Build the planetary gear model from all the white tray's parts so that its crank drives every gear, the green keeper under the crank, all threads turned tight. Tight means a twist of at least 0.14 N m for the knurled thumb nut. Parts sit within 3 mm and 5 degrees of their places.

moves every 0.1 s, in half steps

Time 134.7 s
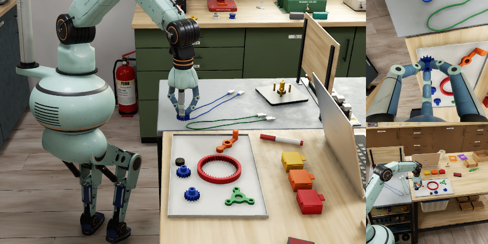C529 R503654564500600501580501439011t500487646i513507647m489506646e451565628

B554505500
B560506500
B561506500
B560506500
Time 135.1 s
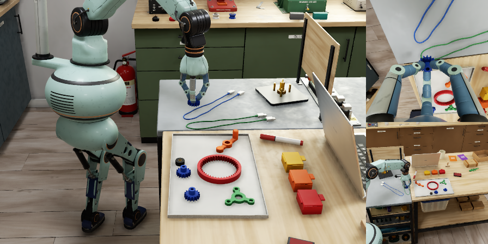C529 R512654590500600500580500439011t500487646i513507647m489506646e460565651

B555506500
B547505501
Rt501509495i482492490m515494492 B537504501
B525502500
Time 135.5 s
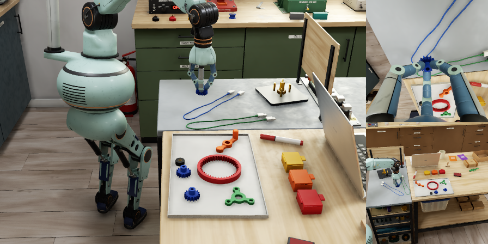C529 R519653609500600500580500440012t500487646i513507647m489506646e467565672

B511501500
B504498500
B507493500
B515487500
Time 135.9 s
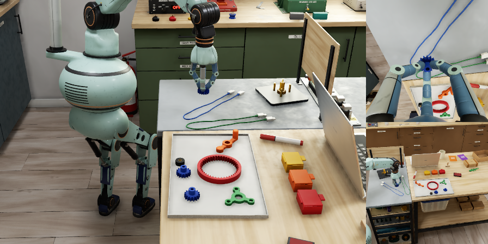C529 R521654610500600501580500439012t500487645i513507647m489506646e469565675

B524481500
B531476500
B535472500
B539469500
